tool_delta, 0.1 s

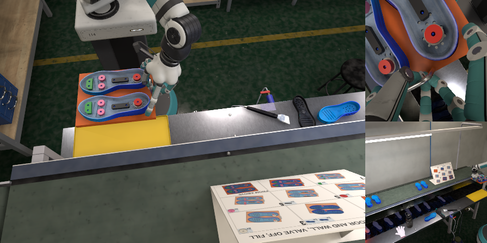R -96 661 436, -38 92 -6, 91 39 14, 0, tips 0 -3 142, 89 -29 145, 6 7 146, -6 6 147, -89 -29 145. Base. Camera 1035, 0 90 43, 100 0 0

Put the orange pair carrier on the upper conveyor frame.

R470495501503494486512t500515489i500500500m487482484r515482483l500500500 B500500500
